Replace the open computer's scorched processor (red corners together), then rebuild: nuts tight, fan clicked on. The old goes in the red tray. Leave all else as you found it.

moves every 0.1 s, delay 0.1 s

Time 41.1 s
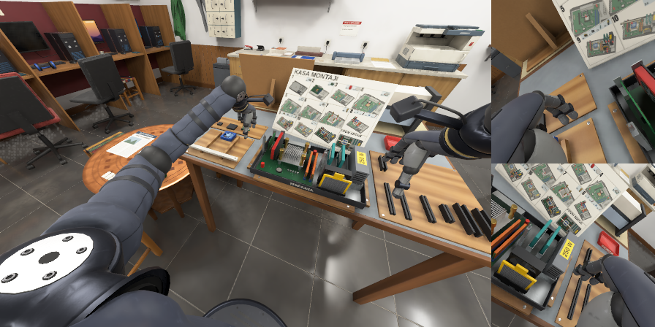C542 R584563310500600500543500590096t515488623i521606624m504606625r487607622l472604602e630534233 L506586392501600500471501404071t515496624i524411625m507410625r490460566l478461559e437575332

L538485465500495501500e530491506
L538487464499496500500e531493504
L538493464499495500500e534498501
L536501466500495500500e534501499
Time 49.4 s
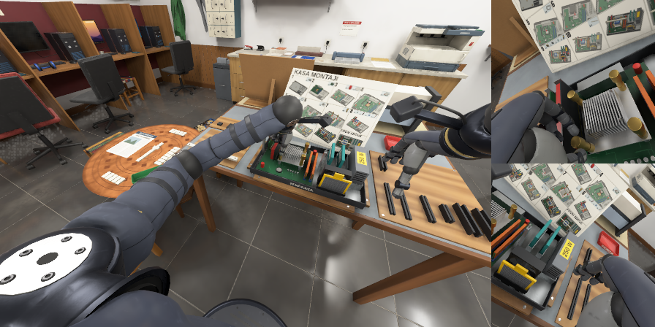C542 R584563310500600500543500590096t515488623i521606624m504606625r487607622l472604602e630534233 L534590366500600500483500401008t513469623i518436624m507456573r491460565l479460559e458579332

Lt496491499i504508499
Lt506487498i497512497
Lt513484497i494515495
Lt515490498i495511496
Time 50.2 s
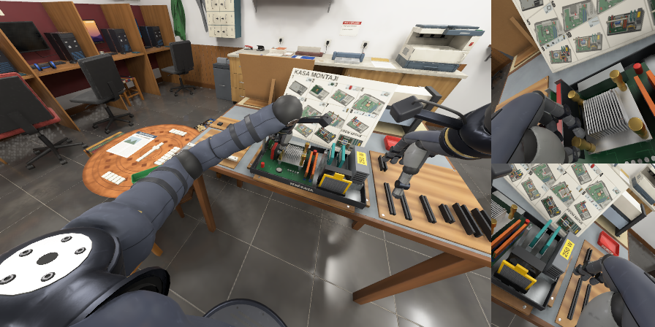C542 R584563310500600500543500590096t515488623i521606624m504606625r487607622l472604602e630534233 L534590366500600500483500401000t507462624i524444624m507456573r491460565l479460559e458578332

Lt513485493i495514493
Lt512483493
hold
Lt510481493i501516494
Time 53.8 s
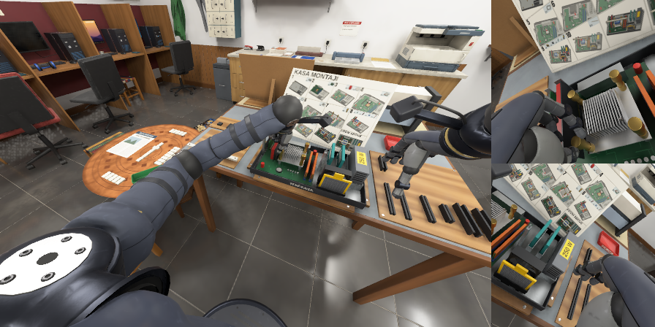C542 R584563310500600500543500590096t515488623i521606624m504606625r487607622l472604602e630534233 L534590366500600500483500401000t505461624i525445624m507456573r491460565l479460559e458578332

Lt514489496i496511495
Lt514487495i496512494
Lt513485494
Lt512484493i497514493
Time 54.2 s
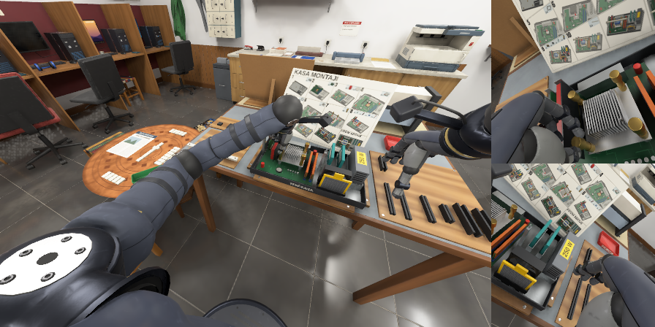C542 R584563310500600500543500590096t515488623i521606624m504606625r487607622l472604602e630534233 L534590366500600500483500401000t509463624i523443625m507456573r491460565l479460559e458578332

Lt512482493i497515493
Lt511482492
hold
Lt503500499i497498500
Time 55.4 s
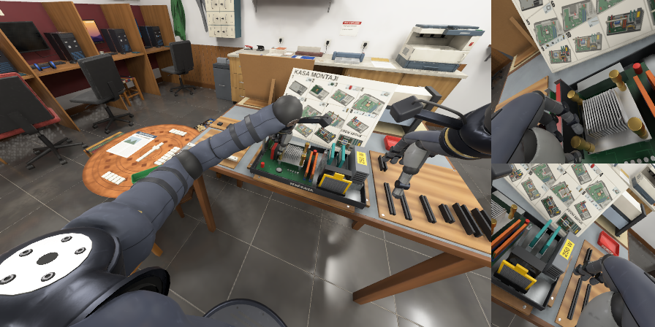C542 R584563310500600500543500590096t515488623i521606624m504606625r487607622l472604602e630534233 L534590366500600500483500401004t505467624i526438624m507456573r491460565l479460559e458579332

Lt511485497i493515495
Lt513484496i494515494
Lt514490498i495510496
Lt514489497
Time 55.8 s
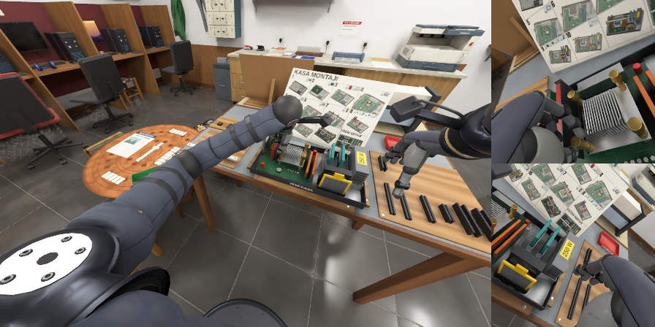C542 R584563310500600500543500590096t515488623i521606624m504606625r487607622l472604602e630534233 L534590366500600500483500401000t505461623i524445624m507456573r491460565l479460559e458579332

Lt514488496i495511495
Lt514486494
Lt513484494
Lt512483493i498515494
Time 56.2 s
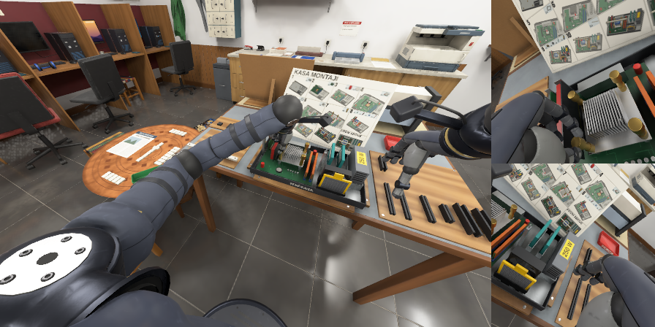C542 R584563310500600500543500590096t515488623i521606624m504606625r487607622l472604602e630534233 L534590366500600500483500401000t509464624i521442624m507456573r491460565l479460559e458578332

Lt511482492i498516493
Lt510481492
hold
Lt501502500i500497500
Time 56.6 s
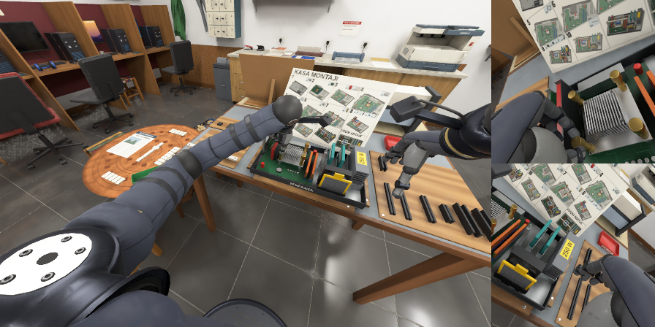C542 R584563310500600500543500590096t515488623i521606624m504606625r487607622l472604602e630534233 L534590366500600500483500401002t516465624i516441624m507456573r491460565l479460559e458578332

Lt500504500i499494500
Lt498504500i500495500
Lt494502500i505497500
Lt489498500i510502500
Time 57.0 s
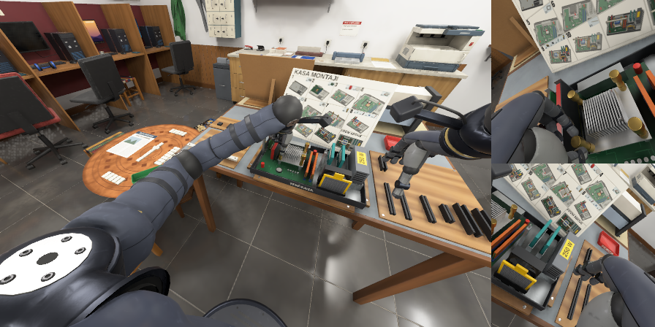C542 R584563310500600500543500590096t515488623i521606624m504606625r487607622l472604602e630534233 L534590366500600500483500402007t516468624i515436624m507456573r491460565l479460559e458579332

Lt487495500i511505500
Lt492493499i508507499
Lt500490499i501509499
Lt509486497i495513496
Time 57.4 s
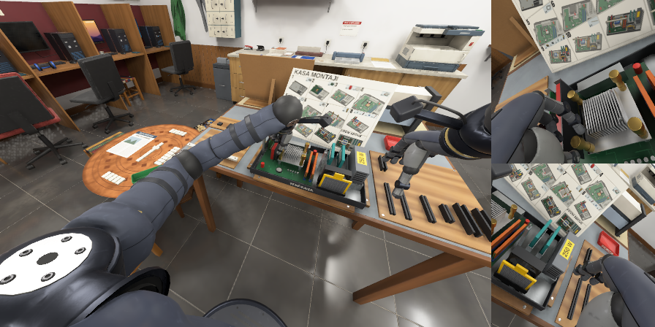C542 R584563310500600500543500590096t515488623i521606624m504606625r487607622l472604602e630534233 L534590366500600500483500401002t503465624i527440624m507456573r491460565l479460559e458579332

Lt513484496i493516494
Lt515490498i495511496
Li496510496
Lt514489496i496511495
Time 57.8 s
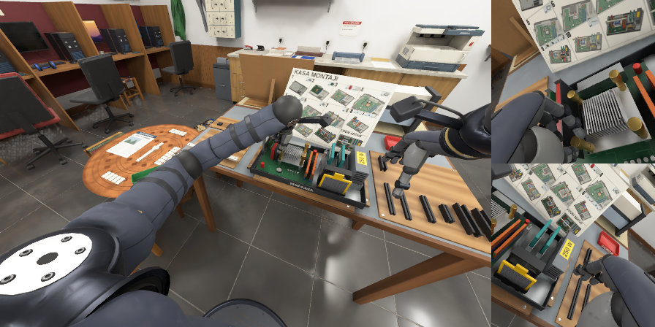C542 R584563310500600500543500590096t515488623i521606624m504606625r487607622l472604602e630534233 L534590366500600500483500401000t505461623i524445624m507456573r491460565l479460559e458579332

Lt513487495i496512494
Lt513485494
Lt512483493i497514493
Li498515493
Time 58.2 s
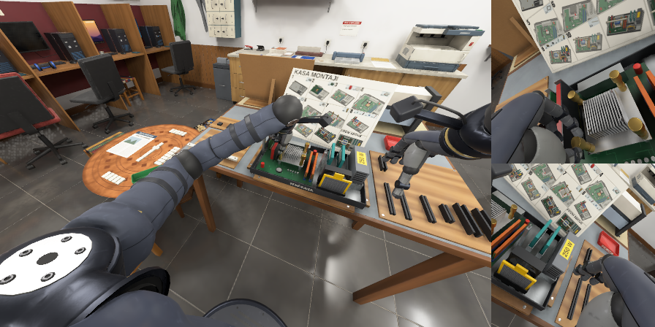C542 R584563310500600500543500590096t515488623i521606624m504606625r487607622l472604602e630534233 L534590366500600500483500401000t510464624i521442624m507456573r491460565l479460559e458578332

Lt510481492i499516493
hold
Lt502501499i498498500
Lt501504499i498495500
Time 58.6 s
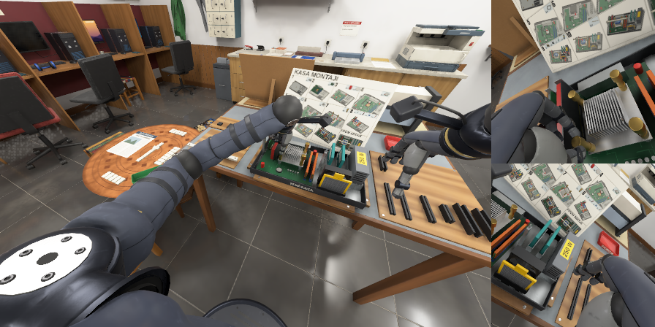C542 R584563310500600500543500590096t515488623i521606624m504606625r487607622l472604602e630534233 L534590366500600500483500401002t515465624i517441624m507456573r491460565l479460559e458578332

Lt501504500i498495500
Lt497503500i502497500
Lt492500500i508500500
Lt488496500i512504500
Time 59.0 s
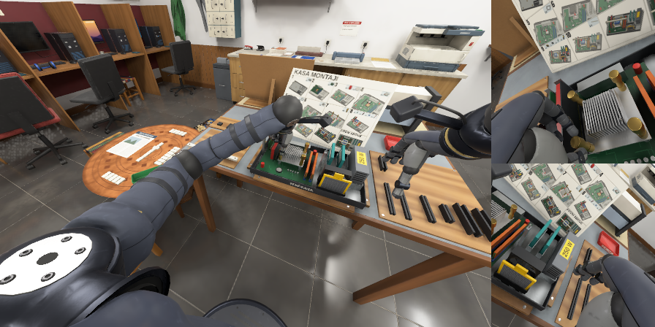C542 R584563310500600500543500590096t515488623i521606624m504606625r487607622l472604602e630534233 L534590366500600500483500401008t515469624i516436624m507456573r491460565l479460559e458579332

Lt489494500i511506500
Lt496491500i504508499
Lt506487498i497512497
Lt512484496i493516494
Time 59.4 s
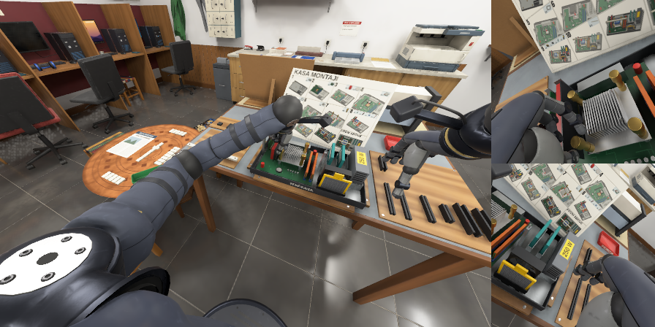C542 R584563310500600500543500590096t515488623i521606624m504606625r487607622l472604602e630534233 L534590366500600500483500401000t503464624i528441624m507456573r491460565l479460559e458579332

Lt515489498i494511496
Lt514490498
Lt514489497
Lt513487495i496512494
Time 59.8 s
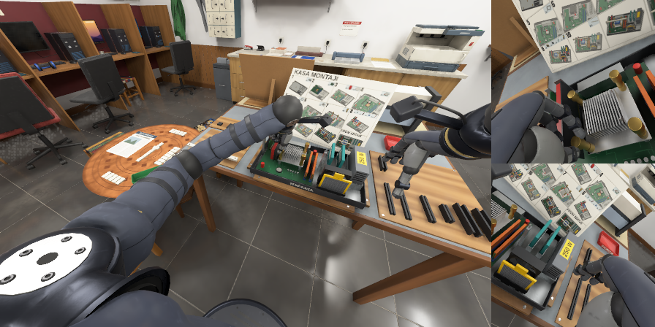C542 R584563310500600500543500590096t515488623i521606624m504606625r487607622l472604602e630534233 L534590366500600500483500401000t507462624i524444624m507456573r491460565l479460559e458578332

Lt513485494
Lt512484493i496514493
Lt512483493
Lt511481492
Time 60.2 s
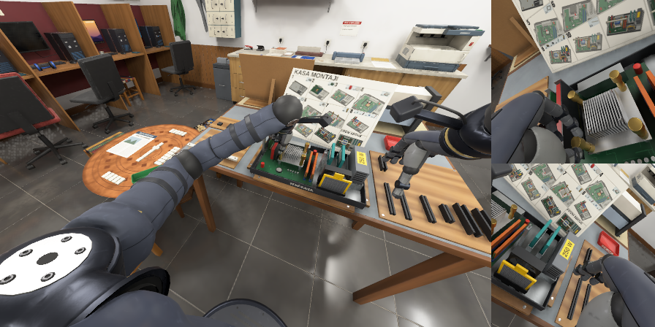C542 R584563310500600500543500590096t515488623i521606624m504606625r487607622l472604602e630534233 L534590366500600500483500401000t510464624i521442624m507456573r491460565l479460559e458578332

hold
Lt502500499i498499500
Lt501502499i498496500
Lt501504499i498495500
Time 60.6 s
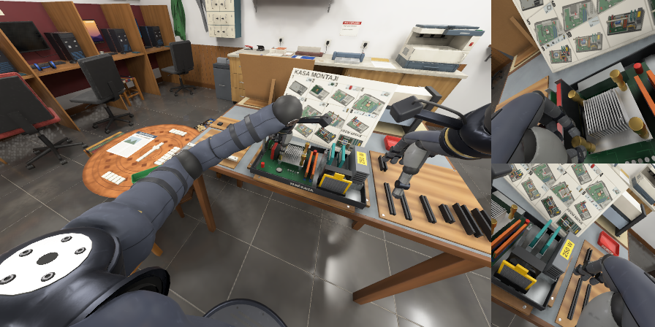C542 R584563310500600500543500590096t515488623i521606624m504606625r487607622l472604602e630534233 L534590366500600500483500401002t516465624i517440624m507456573r491460565l479460559e458578332

Lt499503500i501496500
Lt494501500i506499500
Lt488498500i510502500
Lt487494500i511505500
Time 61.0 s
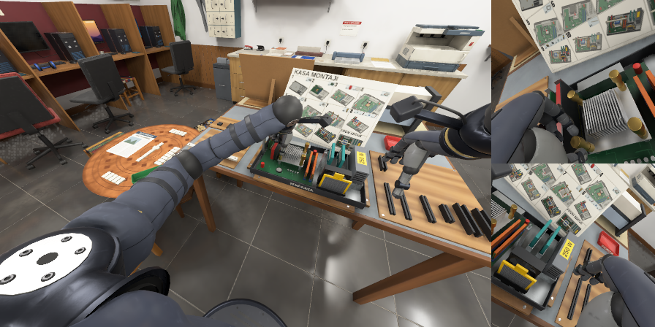C542 R584563310500600500543500590096t515488623i521606624m504606625r487607622l472604602e630534233 L534590366500600500483500401008t514469623i517435624m507456573r491460565l479460559e458579332

Lt493493500i507507500
Lt503489499i500510498
Lt511485497i494515495
Lt513484496i493516494
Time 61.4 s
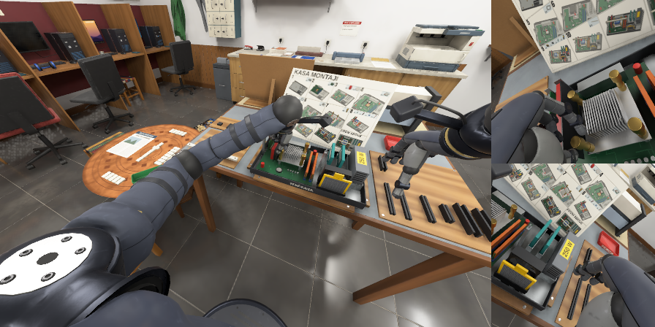C542 R584563310500600500543500590096t515488623i521606624m504606625r487607622l472604602e630534233 L534590366500600500483500401000t504462623i528443624m507456573r491460565l479460559e458579332

Lt514490498i495510496
Lt514489497
Lt514488496i496511495
Lt514486495
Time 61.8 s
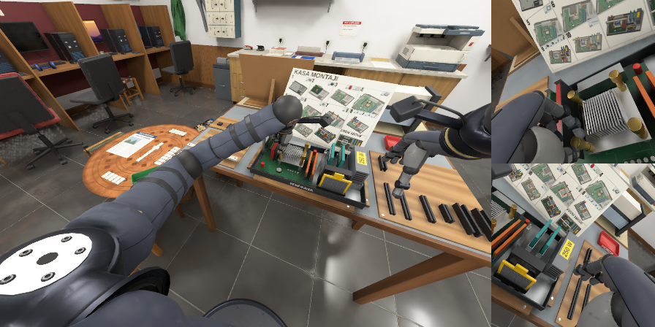C542 R584563310500600500543500590096t515488623i521606624m504606625r487607622l472604602e630534233 L534590366500600500483500401000t507462624i523444624m507456573r491460565l479460559e458578332

Lt513485494i497514494
Lt512483493i497515493
Lt511482492
hold
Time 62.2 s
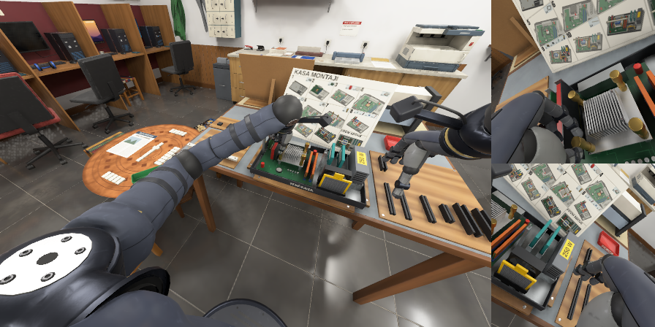C542 R584563310500600500543500590096t515488623i521606624m504606625r487607622l472604602e630534233 L534590366500600500483500401000t511464624i520442625m507456573r491460565l479460559e458578332

hold
Lt502501500i499498500
Lt500504500i499495500
Li499495500
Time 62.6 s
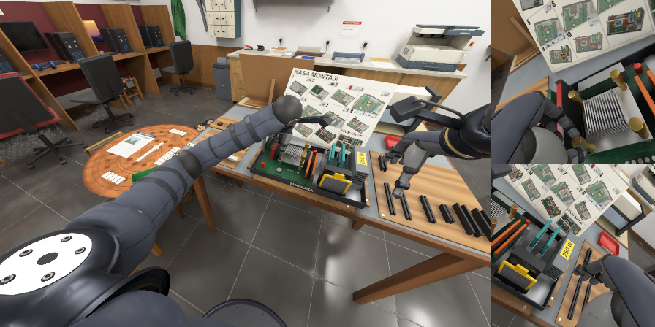C542 R584563310500600500543500590096t515488623i521606624m504606625r487607622l472604602e630534233 L534590366500600500483500401002t516466624i516440624m507456573r491460565l479460559e458578332

Lt496502500i504497500
Lt491499500i509500500
Lt487496500i511504500
Lt490493499i509506499
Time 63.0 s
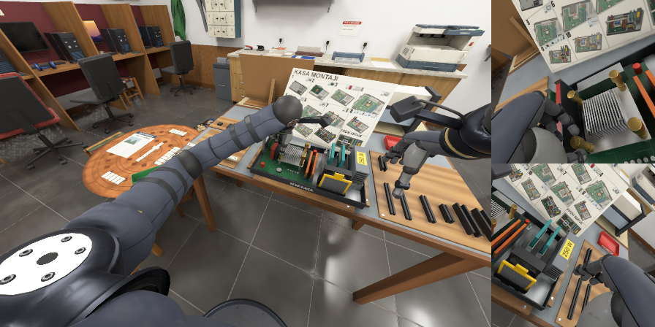C542 R584563310500600500543500590096t515488623i521606624m504606625r487607622l472604602e630534233 L534590366500600500483500401008t512469624i519436624m507456573r491460565l479460559e458579332

Lt498491499i503509499
Lt507487498i496513497
Lt512484497i493516495
Lt515490498i495511496
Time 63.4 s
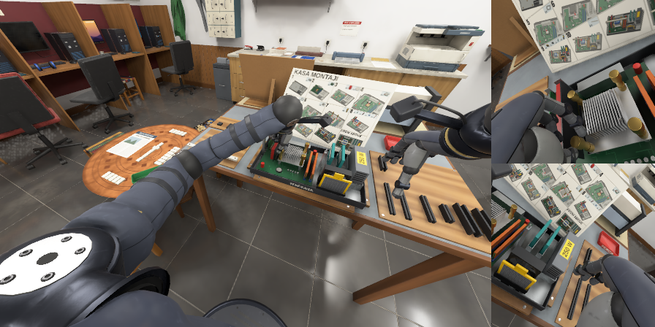C542 R584563310500600500543500590096t515488623i521606624m504606625r487607622l472604602e630534233 L534590366500600500483500401000t504461623i526445624m507456573r491460565l479460559e458579332

Lt514490497
Lt514489496i496511495
Lt514487495i496512494
Lt513485494i495513493
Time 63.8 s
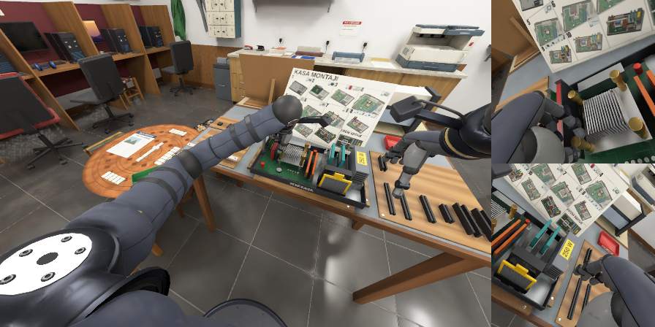C542 R584563310500600500543500590096t515488623i521606624m504606625r487607622l472604602e630534233 L534590366500600500483500401000t507462624i524444624m507456573r491460565l479460559e458578332

hold
Lt512483493
Lt511481492
hold
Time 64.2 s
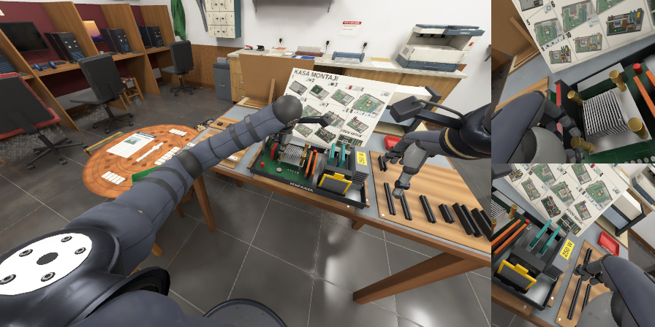C542 R584563310500600500543500590096t515488623i521606624m504606625r487607622l472604602e630534233 L534590366500600500483500401001t512465624i518441624m507456573r491460565l479460559e458578332

Lt502500499i498499500
Lt501503500i498496500
Lt501504500i498495500
Lt498503500i501496500
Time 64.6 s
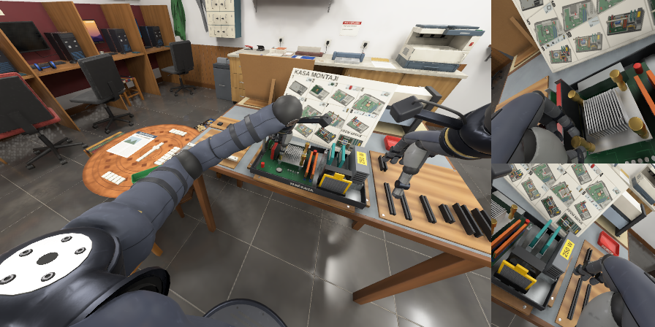C542 R584563310500600500543500590096t515488623i521606624m504606625r487607622l472604602e630534233 L534590366500600500483500401004t515467624i516438624m507456573r491460565l479460559e458578332

Lt493501500i507499500
Lt488497500i511503500
Lt488494500i511506500
Lt494492499i505507499
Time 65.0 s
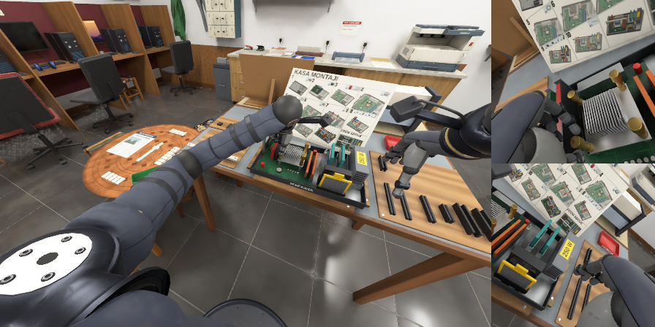C542 R584563310500600500543500590096t515488623i521606624m504606625r487607622l472604602e630534233 L534590366500600500483500401007t509469624i522436624m507456573r491460565l479460559e458579332

Lt504488498i498511497
Lt512485497i494515495
Lt513485496i494515494
Lt514490498i495510496
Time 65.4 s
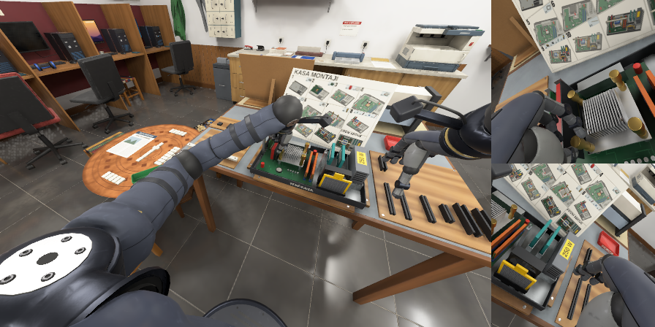C542 R584563310500600500543500590096t515488623i521606624m504606625r487607622l472604602e630534233 L534590366500600500483500401000t505461623i526445623m507456573r491460565l479460559e458579332

Lt514489497
Lt514488496i496511495
Lt514486494i497512494
Lt513484494i497514494
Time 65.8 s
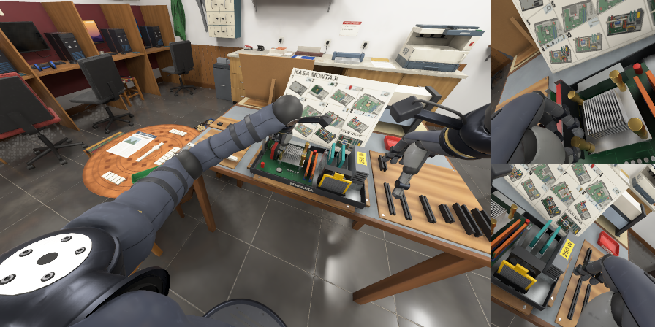C542 R584563310500600500543500590096t515488623i521606624m504606625r487607622l472604602e630534233 L534590366500600500483500401000t508463624i523443624m507456573r491460565l479460559e458578332

Lt512483493i497515493
hold
Lt510481492
hold
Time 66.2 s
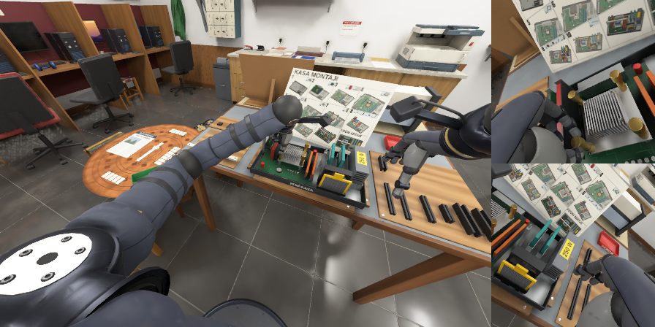C542 R584563310500600500543500590096t515488623i521606624m504606625r487607622l472604602e630534233 L534590366500600500483500401001t512465624i518441624m507456573r491460565l479460559e458578332

Lt503502499i498497500
Lt502505499i498494500
Lt500504500i499495500
Lt495502500i504497500
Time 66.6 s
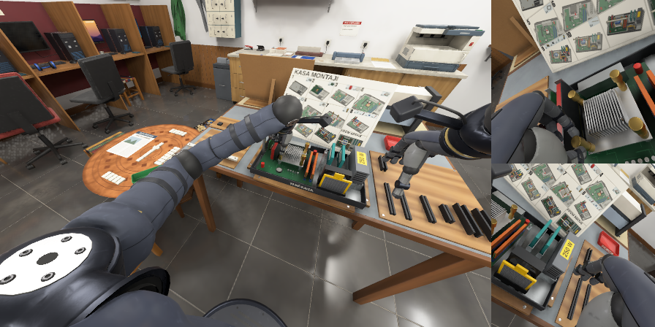C542 R584563310500600500543500590096t515488623i521606624m504606625r487607622l472604602e630534233 L534590366500600500483500401005t515467623i516438624m507456573r491460565l479460559e458578332

Lt489498500i509502500
Lt487494500i511505500
Lt491493500i508507500
Lt501490499i502509498
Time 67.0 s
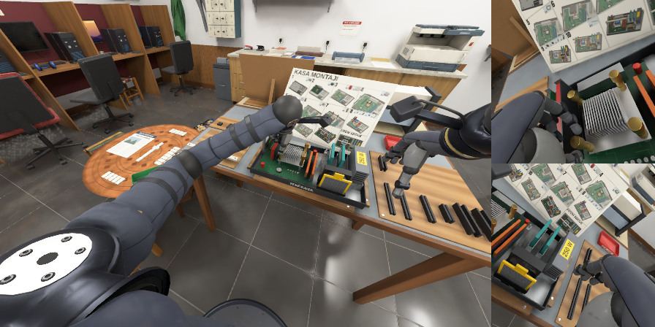C542 R584563310500600500543500590096t515488623i521606624m504606625r487607622l472604602e630534233 L534590366500600500483500401005t506467623i524437624m507456573r491460565l479460559e458579332

Lt510486498i496513496
Lt513484496i493516494
Lt515490498i495511496
Lt514490497i496510496
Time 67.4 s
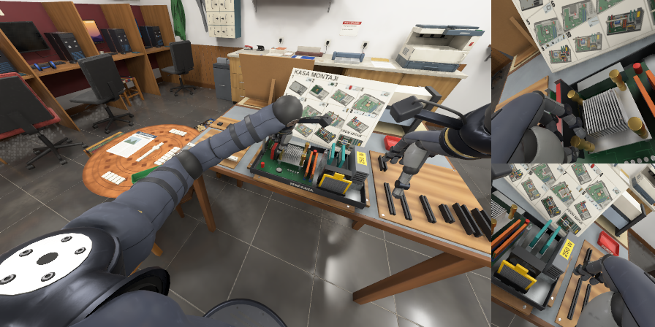C542 R584563310500600500543500590096t515488623i521606624m504606625r487607622l472604602e630534233 L534590366500600500483500401000t505460624i525445623m507456573r491460565l479460559e458579332

Lt515488496i497511495
Lt513486495i496512494
Lt513485494
Lt512483493i496514493
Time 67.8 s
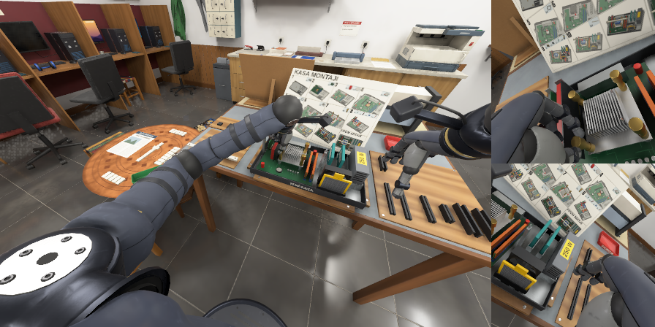C542 R584563310500600500543500590096t515488623i521606624m504606625r487607622l472604602e630534233 L534590366500600500483500401000t509463624i523443624m507456573r491460565l479460559e459578332

hold
Lt510481492
hold
Lt502501499i499498500
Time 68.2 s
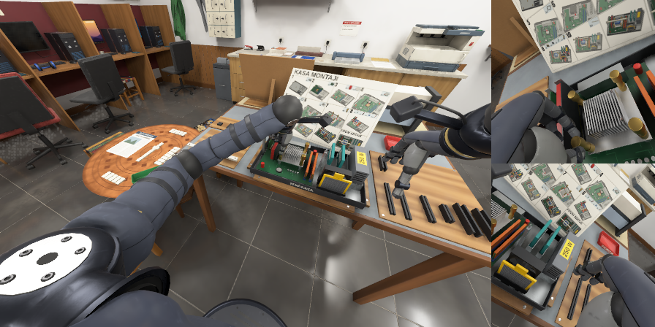C542 R584563310500600500543500590096t515488623i521606624m504606625r487607622l472604602e630534233 L534590366500600500483500401002t514465624i517440624m507456573r491460565l479460559e458578332

Lt501504499i499495500
L501500500t500504499i499495500
Lt497503500i502497500
Lt492500500i508500500
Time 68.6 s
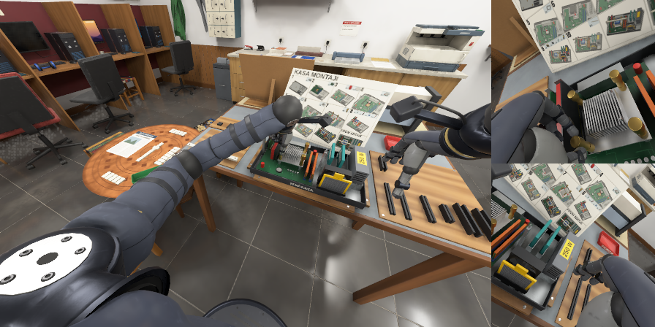C542 R584563310500600500543500590096t515488623i521606624m504606625r487607622l472604602e630534233 L534590366500600500483500401007t516468623i516436624m507456573r491460565l479460559e458579332

Lt488496500i511504500
Lt489494500i511506500
Lt496492500i504508499
Lt506488499i497512497
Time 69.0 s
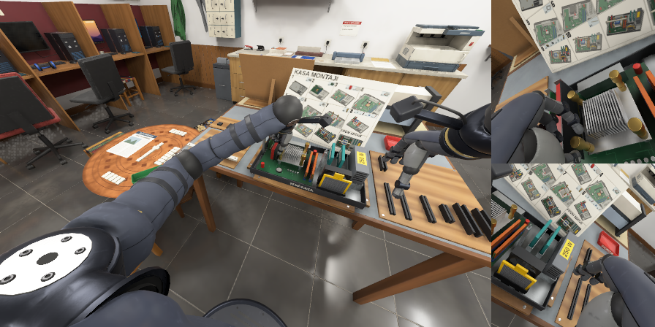C542 R584563310500600500543500590096t515488623i521606624m504606625r487607622l472604602e630534233 L534590366500600500483500401004t504466623i526439624m507456573r491460565l479460559e459578332

Lt512484497i493516495
Lt515489498i494511496
hold
Lt514488496
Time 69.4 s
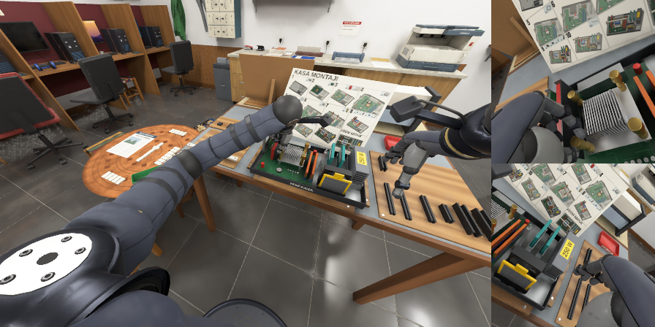C542 R584563310500600500543500590096t515488623i521606624m504606625r487607622l472604602e630534233 L534590366500600500483500401000t506461624i525445624m507456573r491460565l479460559e459578332

Li497511495
Lt513485494i497512494
Lt513483493i497513493
Li497515493
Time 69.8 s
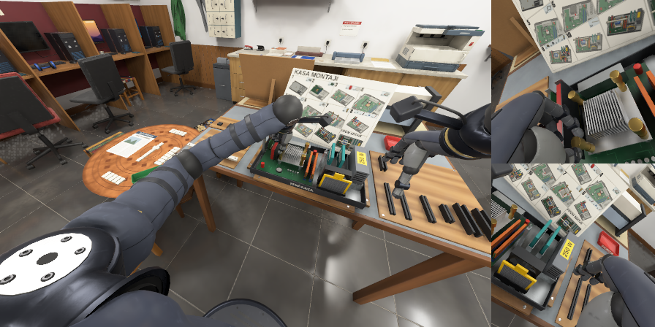C542 R584563310500600500543500590096t515488623i521606624m504606625r487607622l472604602e630534233 L534590366500600500483500401000t509464624i522443624m507456573r491460565l479460559e459578332

Lt511481492
hold
Lt504481493
Lt502489496i501509497
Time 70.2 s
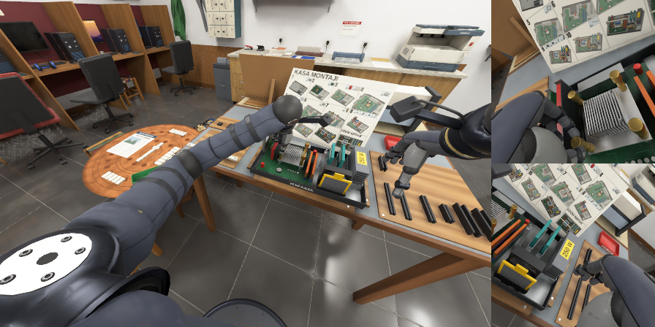C542 R584563310500600500543500590096t515488623i521606624m504606625r487607622l472604602e630534233 L534590366500600500483500401002t515465624i516441624m507456573r491460565l479460559e458578332

Lt501500499i500499500
Lt501504499i499494500
hold
hold
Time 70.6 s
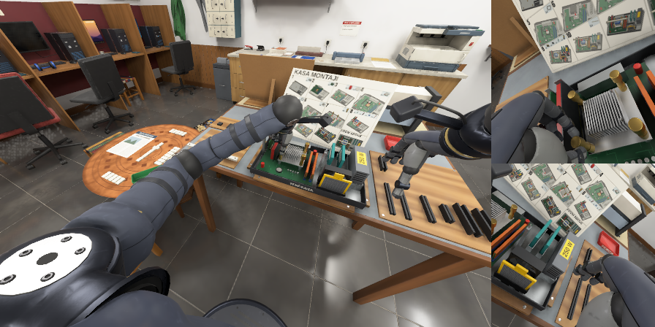C542 R584563310500600500543500590096t515488623i521606624m504606625r487607622l472604602e630534233 L534590366500600500483500401005t516467624i516439624m507456573r491460565l479460559e458578332

Lt499501500
hold
Lt500500501
Lt500501501i500501501m500500501r500500501
Lr499500501l500501501
Li500501501
Lt500499500i500499500
Lt499496500i500504500
